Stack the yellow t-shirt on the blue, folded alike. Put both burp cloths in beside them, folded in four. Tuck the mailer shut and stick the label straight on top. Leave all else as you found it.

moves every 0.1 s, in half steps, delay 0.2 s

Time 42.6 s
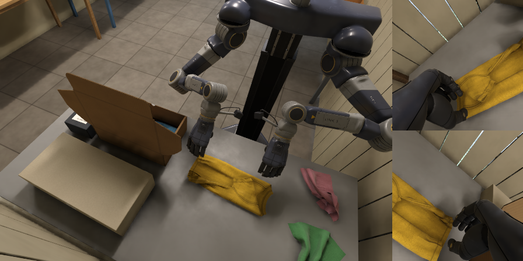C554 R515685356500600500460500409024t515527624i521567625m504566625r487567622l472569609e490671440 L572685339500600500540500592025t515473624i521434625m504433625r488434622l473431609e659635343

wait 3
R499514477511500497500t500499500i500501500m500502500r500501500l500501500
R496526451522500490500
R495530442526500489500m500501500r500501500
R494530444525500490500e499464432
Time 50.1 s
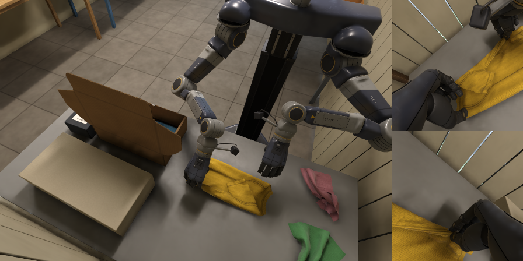C554 R511702328495599488460487409000t515540624i522550626m502547625r487547622l472549610e494672430 L572685339500600500540500592025t515473624i521434625m504433625r488434622l473431609e659634343

R508508515484500509500
R508508515483500507500
R507508517483500507500
R507508517483500507500
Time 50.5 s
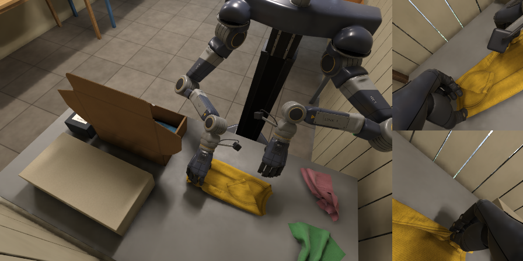C554 R513704331488596474461471412000t515540624i522550626m502547625r487547622l472549610e498678438 L572685339500600500540500592025t515473624i521434625m504433625r488434622l473431609e659634343

R508510515486500506500
R508512512489500506500
R505512512489500506500
R505512512489500503500
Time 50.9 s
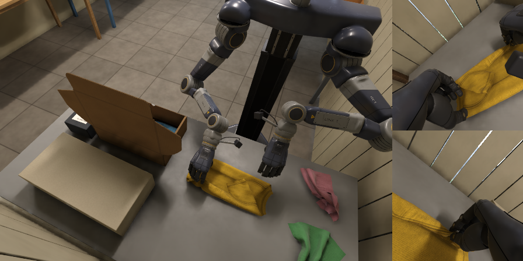C554 R514706333484592465463462415000t515540624i522550626m502547625r487547622l472549610e504683446 L572685339500600500540500592025t515473624i521434625m504433625r488434622l473431609e659634343

R506512514489500503500e523514528
R506510511490500505500
R505506507493500502500
R502502504497500500500
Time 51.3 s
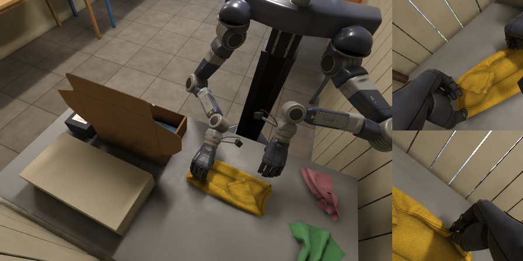C554 R515708335481588457464453419000t515540624i522550626m502547625r487547622l472549610e510687453 L572685339500600500540500592025t515473624i521434625m504433625r488434622l473431609e659634343

hold
hold
R500498503503500500500t505536481m503490494
R502498504504500498500t503526488i497487494m502496497r500504500l499505500
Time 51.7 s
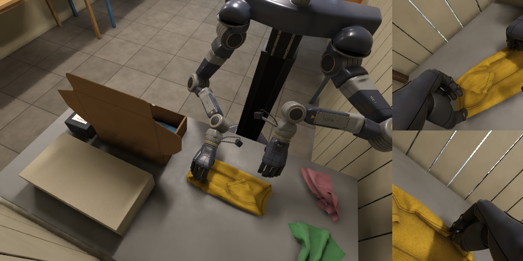C554 R515709335481588457464453419000t515540624i522550626m502547625r487547622l472549610e511687454 L572685339500600500540500592025t515473624i521434625m504433625r488434622l473431609e659634343

R502498504504500498500t501505496i499505500m501508499r500512500l499511500
R500496503504500498500t500490500i500513500m500519502r500515500l500515500
R500496503504500498500t501486501i501515500m501515500r501510500
R503498503504498498500t500486501i500511499m501510499r500508500l500507500
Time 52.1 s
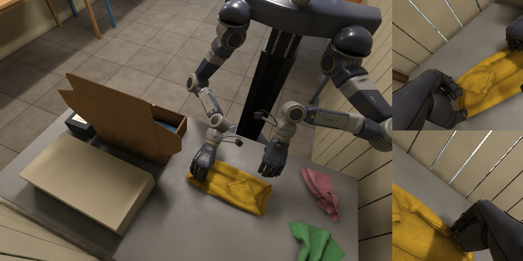C554 R515708336482590460464456418008t515537623i521559626m503560626r487560622l472562610e509686453 L572685339500600500540500592025t515473624i521434625m504433625r488434622l473431609e659634343

R502498504504500498500t500494501i500504500m501503499l501505500
R502498504505500497500t500499500m500501500
R502496507510500495500i500499500
R503496511514500494500
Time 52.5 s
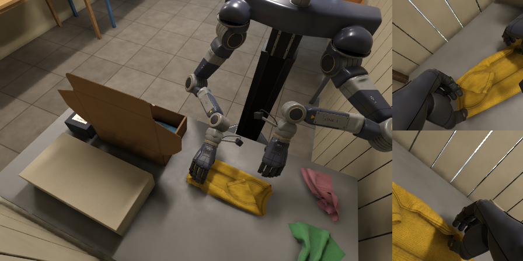C554 R516708337484592464463461416023t515528624i521566626m504566625r487566622l473568610e508686451 L572685339500600500540500592025t515473624i521434625m504433625r488434622l473431609e659634343

R505498512517500493500
R505498512517500493500
R506498514517500493500
R506496514515500492500
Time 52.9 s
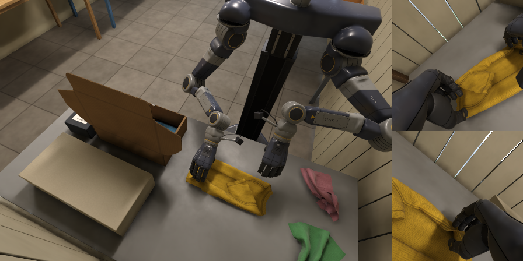C554 R517708340489596476461473412023t515528624i521565625m504566625r487566622l473568610e504684448 L572685339500600500540500592025t515473624i521434625m504433625r488434622l473431609e659634343

R506482514515500492500
R504468517514500494500
R505464518515500495500e474478472
R505462518514500494500e474476472
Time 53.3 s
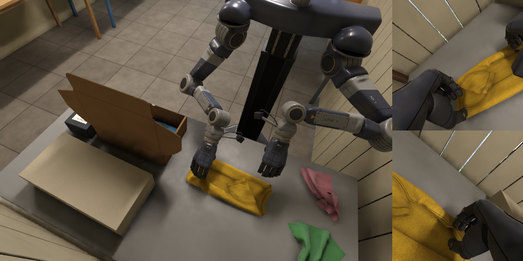C554 R518704343494599487460486409023t515528624i521565625m504566625r487566622l473568610e501681443 L572685339500600500540500592025t515473624i521434625m504433625r488434622l473431609e659634343

R503458527511500494500
R501456535508500497500
R499454537507500498500
R499454537507500498500
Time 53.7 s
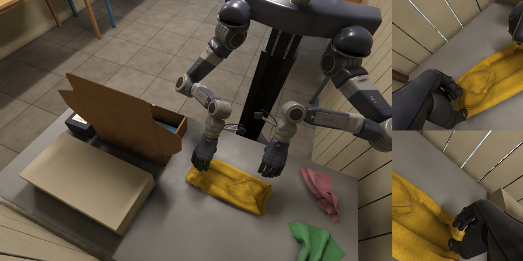C554 R519696348498600494460494409023t515528624i521565625m504566625r487566622l473568610e497677440 L572685339500600500540500592025t515473624i521434625m504433625r488434622l473431609e659634343

R499454537508500497500
R499458534508500497500
R500474521
Re490492499
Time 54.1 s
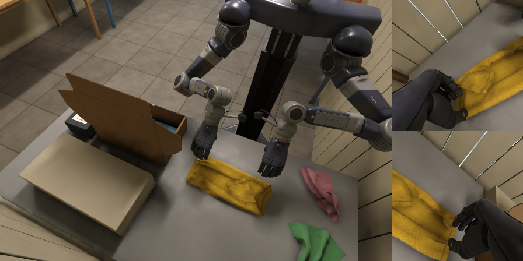C554 R518686356500600500460500408023t515528624i521565625m504566625r487566622l473568610e494675439 L572685339500600500540500592025t515473624i521434625m504433625r488434622l473431609e659634343

R500500503
hold
hold
R504498501 L503498503 B500499500
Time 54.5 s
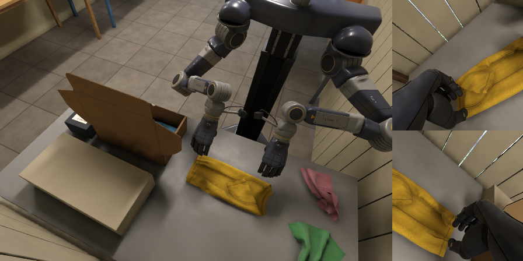C554 R518685357500600500460500408023t515528624i521565625m504566625r487566622l473568610e493674439 L572685339500600500540500592025t515473624i521434625m504433625r488434622l473431609e659634343

R507498501 L506498503 B501498500
R509498502 L510498504 B503496500
R513500504 L513500504 B504494500
R516500503 L516500503 B504493500
R519500506 L517500505 B505492500
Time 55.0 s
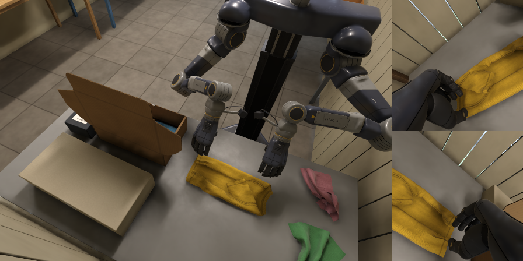C554 R519685357500600500460500409023t515528624i521565625m504566625r487566622l473568610e492674437 L572685339500600500540500592025t515473624i521434625m504433625r488434622l473431609e659634343

R523498507 L522498506 B506491500
R524498506 L526498507 B507490500
R527500506 L529500504 B507489500
R529500507 L529500507 B507488500
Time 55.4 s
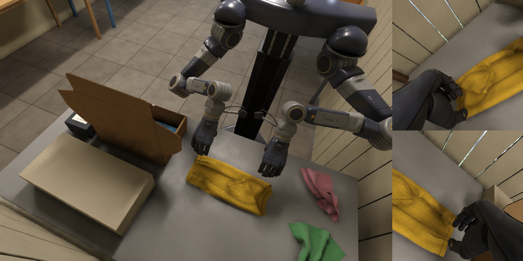C554 R519685357500600500460500408023t515528624i521565625m504566625r487566622l473568610e488674435 L572685339500600500540500592025t515473624i521434625m504433625r488434622l473431609e660634345

R529500507 L529498507e529492513 B508487500
R532498507 L530498508e531490514 B508487499
R532500507 L532500507 B508487499
R532500507 L533500505 B509487500
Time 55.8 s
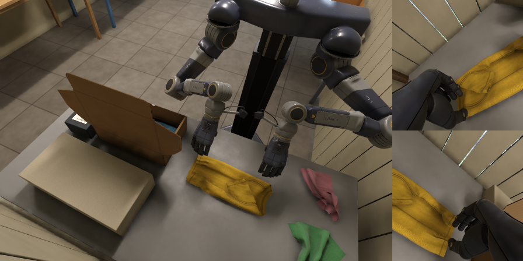C554 R519685357500600500460500409023t515528624i521565625m504566625r487566622l473568610e484675430 L572685339500600500540501592025t515473624i521434625m504433625r488434622l473431609e660633347

R532498507 L532498507 B509487500
R530498505 L530500505 B508487500
R527498506 L529500507 B508487500
R529500507 L529498507 B508488500
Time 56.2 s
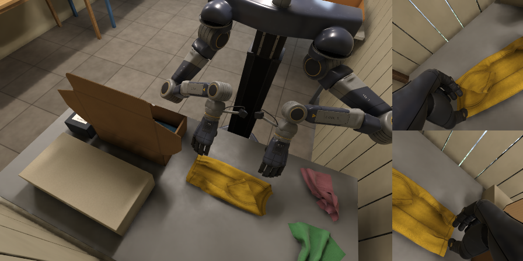C554 R519685357500600500460500409023t515528624i521565625m504566625r487566622l473568610e479675425 L572685339500600500541500591025t515473624i521434625m504433625r488434622l473431609e661633350

R527500506e506496484 L526498507 B507489500
R523500504e505494486 L523498504 B506490500
R520498505e505498488 L523498504 B505491500
R519498506e507500490 L519500506 B505492500
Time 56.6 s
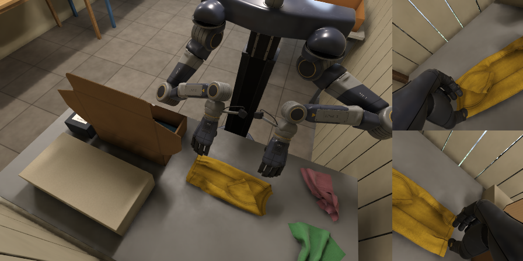C554 R519685357500600500460500409023t515528624i521565625m504566625r487566622l473568610e475674421 L572685339500600500540500591025t515473624i521434625m504433625r488434622l473431609e662632355

R516498506e505500491 L514500505 B504493500
R510500504 L511498502 B503495500
R509500502 L507498504 B502497500
hold
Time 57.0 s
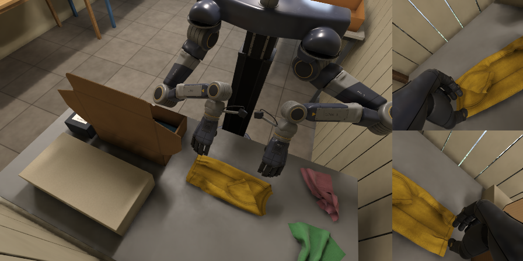C554 R518685357500600500460500409023t515528624i521565625m504566625r487566622l473568610e473674419 L572685339500600500540500591025t515473624i521434625m504433625r488434622l473431609e662631358

L503500503
L501500501
hold
hold
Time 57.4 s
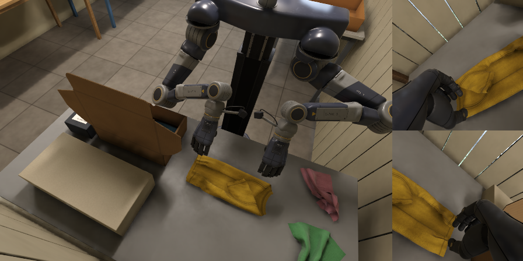C554 R519685357500600500460500409023t515528624i521565625m504566625r487566622l473568610e473674418 L572685339500600500540500591025t515473624i521434625m504433625r488434622l473431609e662631358

hold
Re484484494
Re465464482
Re458452478
Re458446478
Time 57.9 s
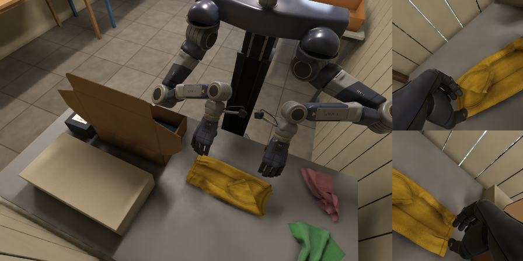C554 R519685357500600500460500409023t515528624i521565625m504566625r487566622l473568610e470671416 L572685339500600500540500591025t515473624i521434625m504433625r488434622l473431609e662631358

Re461442478
Re465440479
Re471444482
hold
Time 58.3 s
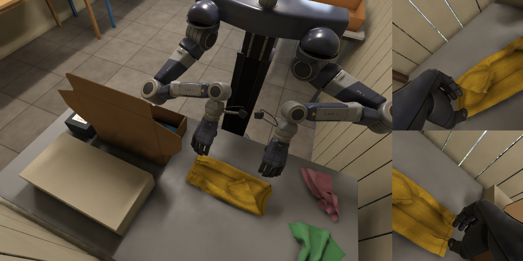C554 R519685357500600500459500409023t515528624i521565625m504566625r487566622l473568610e461658411 L572685339500600500540500591025t515473624i521434625m504433625r488434622l473431609e662631358

hold
R503498503500498500500t500499500i500501500m500501500r500501500l500501500 L500498500500502500500t500501500i500499500m500499500r500498500l500499500
R517500496500486500500t500493500i500507500m500507500r500507500l500507500e498490493 L500500492500514500500t500505500i500494500m500494500r500493500l500494500
R533500490500472500500 L500500482500528500500
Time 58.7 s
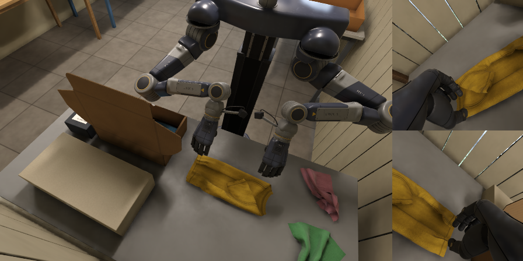C554 R519685357500600500460500409023t515528624i521565625m504566625r487566622l473568610e459654410 L572685339500600500541500591025t515473624i521434625m504433625r488434622l473431609e662631358

R540500488500466500500 L502500477500534500500t500504500
R542500489499466499500m500501500 L501500474500534500500m500499500
R540500488499466499500 L500500476500534500500
R539502489500466500500 L502500477500534500500e506460505
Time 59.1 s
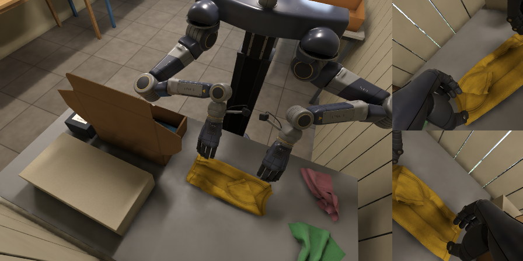C554 R526685355500600501479500402036t515521624i521572625m504573625r487573622l473575610e460652408 L572686334500600500559500581035t515478624i521428625m504427625r488427622l473425609e667625362

R539500489500466500500 L502500477500532500500e501458499
R540500488499466499500 L500500476500532500500e496462496
R539500487499466499500 L500500476499534501500e494472495
R539500489500466497500 L500500476499534501500e491480492
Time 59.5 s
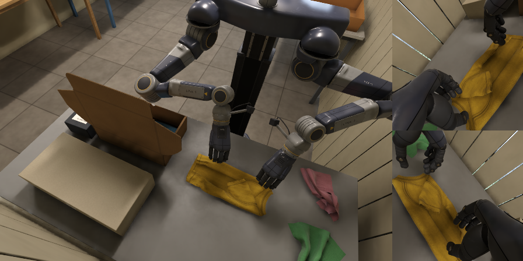C554 R535685352499600500506500400036t515521624i521572625m504572625r487573622l473575610e461650405 L572686329500600501577499564036t515479624i521428625m504427625r488427622l473425609e667616362

R539500489500466497500 L500500476499534499500e491498489
R540502488499466499500 L499500477499534499500e489520488
R544504483500468500500 L497502479500534500500e491534486
R546506479500468500500 L495506479500534500500e489536485
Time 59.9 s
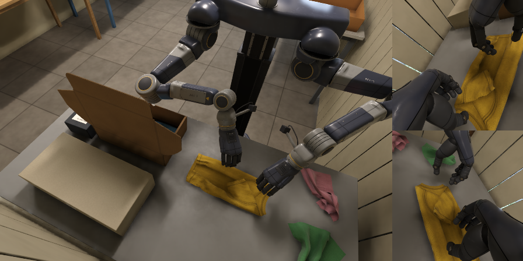C554 R544686349500600500532500405036t515521624i521572625m504572625r487573622l473575610e463648401 L572686322501600500591499542036t515479624i521428625m504427625r488427622l473425609e666615361

R547508478499466499500 L493510481500534500500e480540480
R547508478499466499500 L492508482500536500500e480538480
R546508479499466499500 L493506481500536500500e475536477
R546508479499466499500 L493508481500534500500e473528476
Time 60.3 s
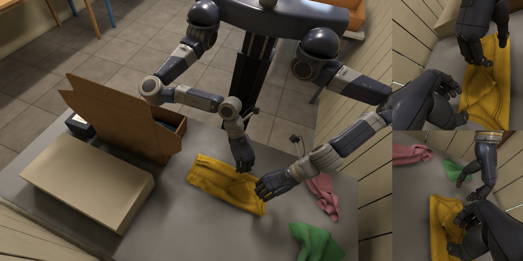C554 R555688344500600500555500417036t515521624i521572625m504572625r487573622l473575610e469646395 L571688317500600500599500517036t515479624i521428625m504427625r488427622l473425609e662623357

R547506478500468500500 L493508481499534501500
R548508479500468500500e538488472 L495508479497534500500
R548508479499466499500 L495508479499534499500
R546508479499466499500 L493508481499534499500
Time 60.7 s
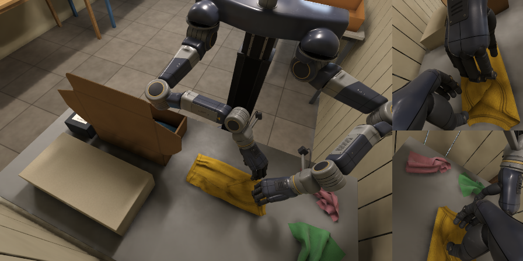C554 R565690338500600501575501433036t515521624i521572625m504572625r487573622l473575610e477644389 L570690312500600500600500490036t515479624i521428625m504427625r488427622l473425609e656629352

R546508479499466499500 L490508481500534500500
R543506479499468499500 L493506481500530500500
R526504489500480500500 L495504490500518500500
hold
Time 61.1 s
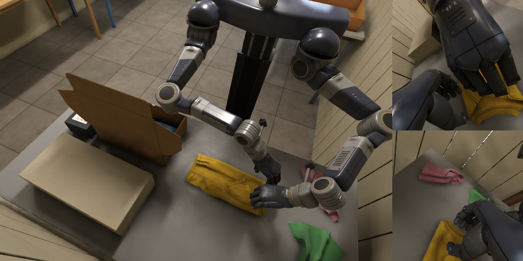C554 R576692333500600501589500455036t515521624i521572625m504572625r487573622l473575610e488643384 L569692307500600500594500465036t515479624i521428625m504427625r488427622l473425609e647632346

hold
L500496503499500499500
hold
R499500501 L499500501
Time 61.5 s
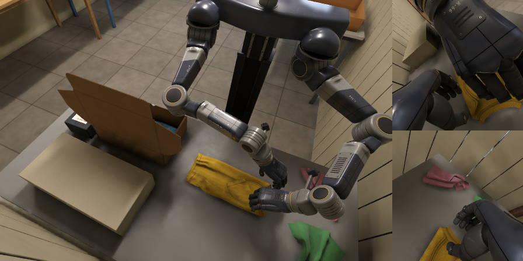C554 R578692332500600501592500460036t515521624i521572625m504572625r487573622l473575610e489643383 L568692306500600500592500460036t515479624i521428625m504427625r488427622l473425609e646632345

R499500501
R497500503 L497500503
hold
hold
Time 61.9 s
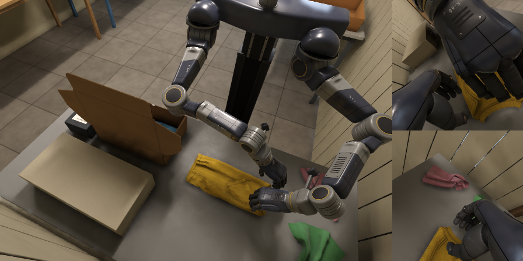C554 R578692332500600501592500460036t515521624i521572625m504572625r487573622l473575610e489644383 L568693306500600500592500460036t515479624i521428625m504427625r488427622l473425609e645632345

hold
R503526500497502500500 L497526500500502500500e490508496
R505554497497504500500 L496554499500504500500
R505564497500506500500e514524505 L497564497500504500500
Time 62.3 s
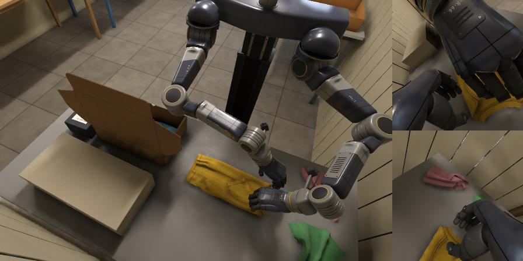C554 R578695331500600500591500459036t515521624i521572625m504572625r487573622l473575610e489645384 L568695306500600500591500459036t515479624i521428625m504427625r488427622l473425609e645633345

R505560497e514520505 L497558497500504500500
R504542501499502499500 L497540500
R500522503 L497522503
R499514501 L499514504
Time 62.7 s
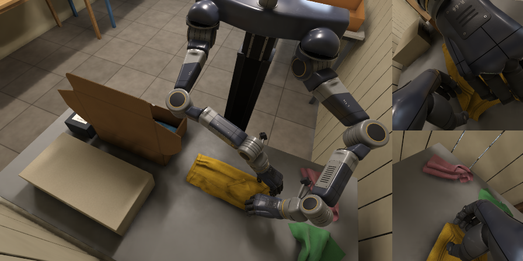C554 R580708330500600500590500457036t515521624i521572625m504572625r487573622l473575610e492650385 L568707305500600501590500457036t515479624i521428625m504427625r488427622l473425609e641639344

R499512501 L500512503
R500506503
hold
L500498503
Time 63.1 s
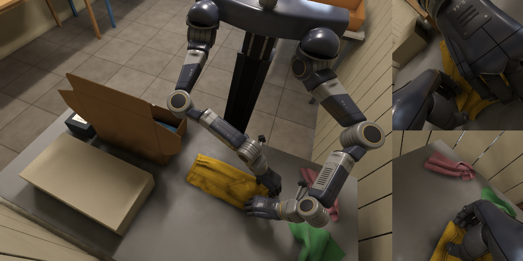C554 R580710330500600500590499457036t515521624i521572625m504572625r487573622l473575610e493651385 L568710305500600500590500457036t515479624i521428625m504427625r488427622l473425609e640641345

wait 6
R497500503 L499500504
R497504503 L499504504
R500506503 L500504503
R500504503 L499502501
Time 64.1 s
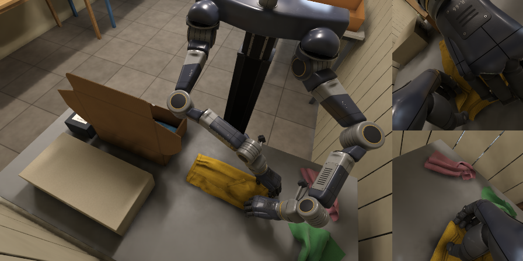C554 R579711330500600500590499457036t515521624i521572625m504572625r487573622l473575610e493651386 L568711305500600500590500457036t515479624i521428625m504428625r488427622l473425609e640641345

R499504501
R499504501 L500502503
Rt500501500
R499506501
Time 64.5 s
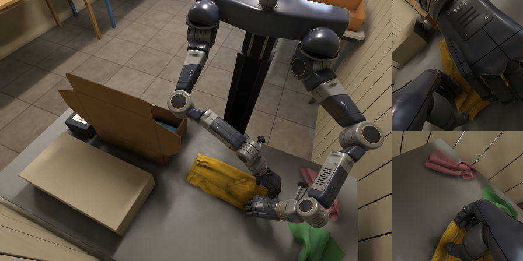C554 R580711330500600499590500457036t515521624i521572625m504572625r487573622l473575610e493652386 L568711305500600500590500457036t515479624i521428625m504428625r488427622l473425609e640641345

L499504501
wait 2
L501502501i500499500
hold
Rt500505500i500495500m500495500r500494500l500496500 Lt500495500i500504500m500504500r500506500l500505500
hold
Ri500495500m500495500r500494500 Lt500495500i500505500m500504500r500506500l500505500
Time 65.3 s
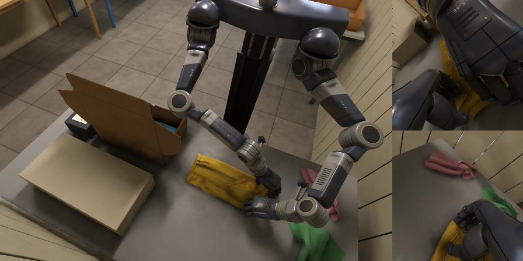C554 R580711330500600500590500457036t515521624i521572625m504572625r487573622l473575610e493652386 L567711305500600500590500457035t515478624i521428625m504428625r488427622l473425609e640642345

Rt500504500i500495500m500495500r500494500l500495500 L501504501t500496500i500505500m500504500r500506500l500505500
Rt500504500i500495500m500495500r500494500 Lt500496500i500505500m500504501r500506500l500505500
Rt500505500i500495500m500495500r500494500l500495500 Lt500496500i500505500m500504501r500506500l500505500
R499506504500500500500t500505500i500495500m500495500r500494500l500494500 Lt500496500i500505500m500504500r500506500l500505500
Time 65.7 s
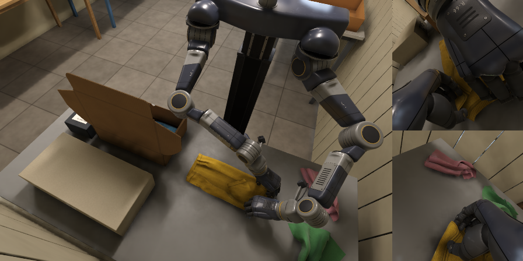C554 R580711330500600500590500457026t515524624i521565625m504565625r487564622l472569610e493652386 L567711305500600500590501457023t515472624i521434625m504434625r488436622l472433609e640642345

Rt500505500i500495500m500495500r500494500l500494500 Lt500496500i500505500m500505500r500506500l500504500
R500506503t500506500i500495500m500495500r500494500l500494500 L501502501t500496500i500505500m500504500r500506499l500504500
Rt501506500i500495500m500494500r500494499l500494500 Lt500496500i500505500m500504501r500506499l500504500
Rt501507500i500494500m500494500r500494499l500494500 L501504501t499495500i500505500m500504501r500505500l500505500
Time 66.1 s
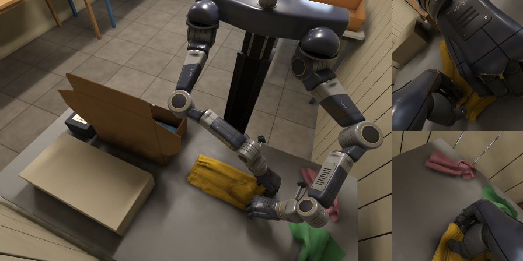C554 R579711330500600500590500456016t514528625i521559626m504559626r487556622l472561610e493652385 L567711305500600500590501457013t515467624i521440625m504440625r488443622l472439609e640642345

Rt501507500i500494500m500494500r500494500l500494499 Lt499495500i500506500m500504500r500504500l500505500
R500504503t501508499i500494499m500494499l500494499 Lt500495500i500506500m500505500r500505500l500505500
R500506503t501503499i500493498m500494499l500494500 Lt500494500i500507499m500505500l500505500
Rt502517495i499492497m501495498 Lt500493499m500505500l500505500
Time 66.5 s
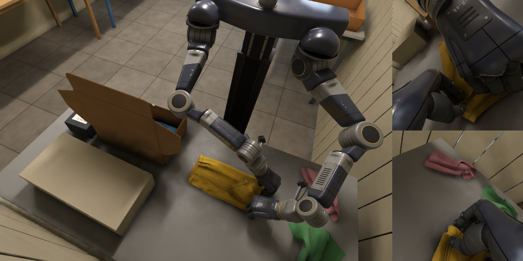C554 R579711330500600500590500456004t514533625i521552626m504552626r487548622l472553609e493652385 L567711306500600500590500457002t515463625i521446626m504446625r488450622l472445609e640642345

Rt504530488i498486494m501493496l501498500 Lt500493499i500502499m500505500l501504500
Rt505540481i498481491m501491494 Lt500496499m500506500
Ri498480490m501490494 Lt502482494i499510497m500504498
Ri499478490 Lt503469486i498517493m500506495
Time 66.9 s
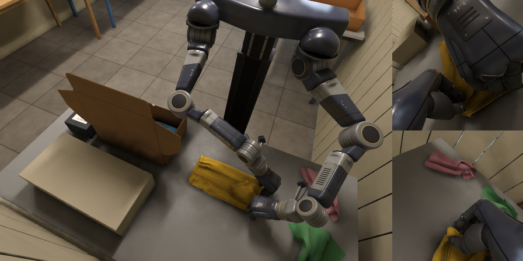C554 R580711330500600500590500456000t514535625i520551626m504550626r487547622l472549609e493652386 L567711306500600500590500457000t515463626i521447626m504449626r488453622l472450609e640642345

R500508503t505537481m500489494 L503504500t505459478i497523489m501510493
Lt505459478
L501504501t506460479
Rt505538481i497477489m503490495
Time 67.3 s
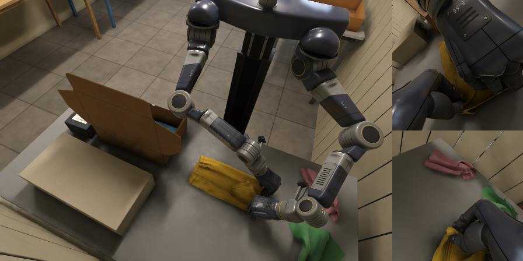C554 R580711330500600499590500456000t515537624i521551626m502548625r487547622l473549609e493652386 L567711305500600500590500457000t514460625i522450626m504448625r488453622l473451609e640642345

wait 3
R499506504
hold
L499506501
hold
R500508503 L501504501
hold
hold
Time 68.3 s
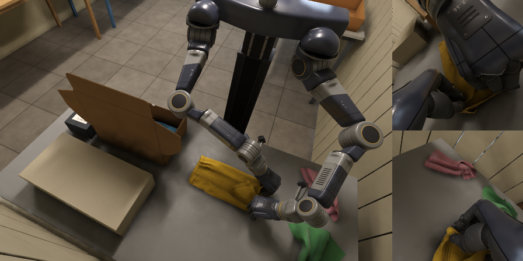C554 R580711330500600499590500456000t515537625i522551626m503548625r487547622l473549609e493652386 L568711305500600500590500457000t514459625i522450626m504448625r488453622l473451609e640642345

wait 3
R496498504 L497496503
R493486505 L495486503
R493480505 L495478503
R493474507 L493474505499502501500
R492476509 L491476508
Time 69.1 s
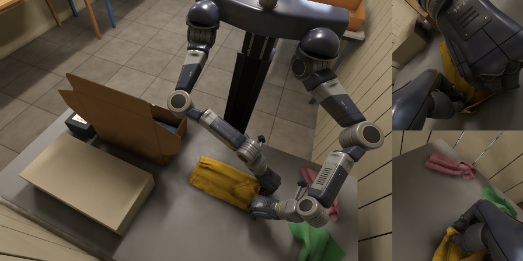C554 R579709330500600500590500456000t515538625i522552626m503548625r487547622l473549609e492651386 L567709305500600500590500457000t514459625i522450626m504448625r488453622l473451609e640641345

R489478509 L488478508
R485480508 L488480508
R485480508 L486480509
R486480509 L486480509
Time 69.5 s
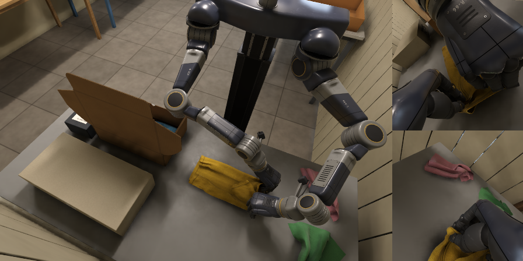C554 R576704332500600500590500456000t515538625i522552626m503548625r487547622l473549609e489650386 L565704306499600500590500456000t514459625i522450626m504448625r488453622l473451609e641639344

R486480509 L486482509e494484492
R485484511501498501500 L482484511e493486493
R481486512 L479484511500498500500
R478486513500498500500 L479486511
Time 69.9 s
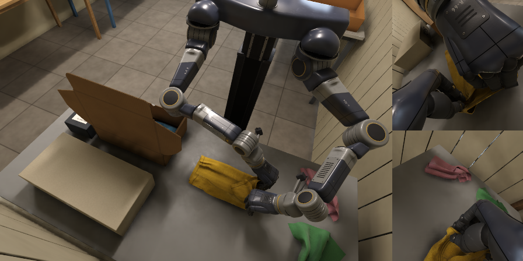C554 R574701333500600500590500457000t515538625i522552626m503548625r487547622l473549609e485648387 L562701308500600500590500456000t514459625i522450626m504448625r488453622l473451609e640636343

R478486513 L480486514500498500500
R480486514500498500500e478492507 L480484514
R479486511 L481486512
R488490508 L488490508
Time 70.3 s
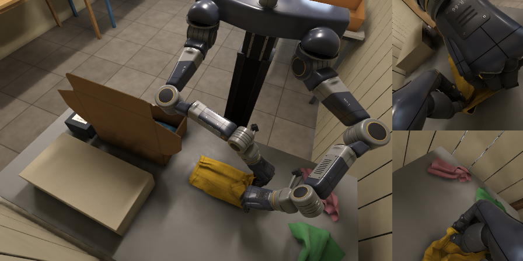C554 R569697336500600500591500458000t515538625i522552626m503548625r487547622l473549609e480647389 L557697310500600500591500457000t514459625i522450626m504448625r488453622l473451609e639635342

R496496504
hold
hold
hold
